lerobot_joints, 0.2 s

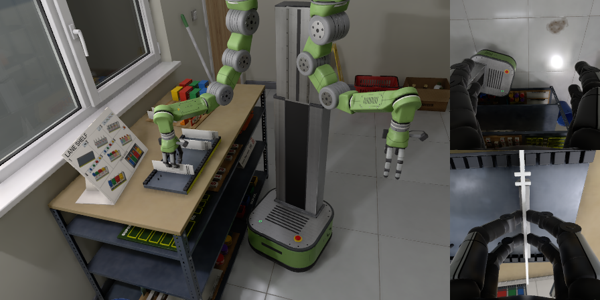R joints 11 19 13 68 137 124 108, 554 -290 81, 0 0 -100, 96 29 0, 0, tips 18 -7 146, 18 7 146, -18 8 146, -18 -7 146. L joints 69 -26 64 74 121 147 -113, 212 528 167, 0 0 -100, 97 26 0, 126, tips 18 74 147, 18 -74 147, -18 -74 147, -18 74 147. Torso joints 831. Base. Camera 1326 699 957, -62 -55 -56, -60 79 -10
{"right_j1.pos": 11.1, "right_j2.pos": 19.2, "right_j3.pos": 12.8, "right_j4.pos": 68.1, "right_j5.pos": 136.6, "right_j6.pos": 124.3, "right_j7.pos": 108.4, "right_grip.pos": 0, "right_thumb_x.pos": 18.5, "right_thumb_y.pos": -7.1, "right_thumb_z.pos": 145.7, "right_index_x.pos": 18.4, "right_index_y.pos": 7.2, "right_index_z.pos": 145.7, "right_middle_x.pos": -18.4, "right_middle_y.pos": 7.7, "right_middle_z.pos": 145.6, "right_ring_x.pos": -18.4, "right_ring_y.pos": -6.6, "right_ring_z.pos": 145.9, "left_j1.pos": 68.5, "left_j2.pos": -26.0, "left_j3.pos": 64.2, "left_j4.pos": 74.2, "left_j5.pos": 121.0, "left_j6.pos": 146.8, "left_j7.pos": -112.6, "left_grip.pos": 100, "left_thumb_x.pos": 18.4, "left_thumb_y.pos": 74.0, "left_thumb_z.pos": 146.6, "left_index_x.pos": 18.4, "left_index_y.pos": -74.1, "left_index_z.pos": 146.5, "left_middle_x.pos": -18.4, "left_middle_y.pos": -74.1, "left_middle_z.pos": 146.5, "left_ring_x.pos": -18.4, "left_ring_y.pos": 74.1, "left_ring_z.pos": 146.5, "t1.pos": 831.5, "forward.pos": 0.0, "left.pos": 0.0, "turn_left.pos": 0.0}

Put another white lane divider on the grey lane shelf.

{"right_j1.pos": 11.1, "right_j2.pos": 19.9, "right_j3.pos": 12.1, "right_j4.pos": 67.0, "right_j5.pos": 137.1, "right_j6.pos": 123.1, "right_j7.pos": 108.7, "right_grip.pos": 0, "right_thumb_x.pos": 18.5, "right_thumb_y.pos": 6.6, "right_thumb_z.pos": 138.7, "right_index_x.pos": 18.4, "right_index_y.pos": -12.5, "right_index_z.pos": 134.9, "right_middle_x.pos": -18.4, "right_middle_y.pos": -12.7, "right_middle_z.pos": 134.6, "right_ring_x.pos": -18.4, "right_ring_y.pos": 14.4, "right_ring_z.pos": 134.1, "left_j1.pos": 68.6, "left_j2.pos": -26.0, "left_j3.pos": 64.2, "left_j4.pos": 74.2, "left_j5.pos": 121.0, "left_j6.pos": 146.8, "left_j7.pos": -112.6, "left_grip.pos": 100, "left_thumb_x.pos": 18.4, "left_thumb_y.pos": 74.0, "left_thumb_z.pos": 146.6, "left_index_x.pos": 18.4, "left_index_y.pos": -74.1, "left_index_z.pos": 146.5, "left_middle_x.pos": -18.4, "left_middle_y.pos": -74.1, "left_middle_z.pos": 146.5, "left_ring_x.pos": -18.4, "left_ring_y.pos": 74.1, "left_ring_z.pos": 146.5, "t1.pos": 831.5, "forward.pos": 0.2, "left.pos": 0.1, "turn_left.pos": 0.0}
